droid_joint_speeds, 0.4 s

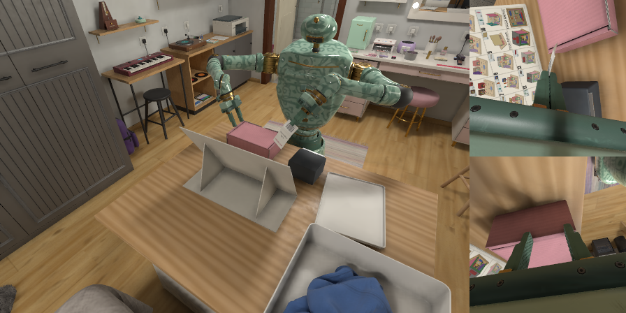R joints 113 66 -96 106 -94 84 -67, 522 -267 86, 8 42 -90, -98 18 0, 50. L joints 109 34 -80 106 95 -72 -38, 598 23 186, 49 -50 -71, -50 51 -70, 0. Torso joints 195. Base. Camera 1508 177 727, -71 -33 -62, -41 91 -2

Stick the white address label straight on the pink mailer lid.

[0.00, 0.00, 0.00, 0.00, 0.00, 0.00, 0.00, 0.55, -0.14, -0.32, 0.15, -0.38, 0.40, 0.08, -0.91, 1.00, 0.000, 0.000, 0.000, 0.000]
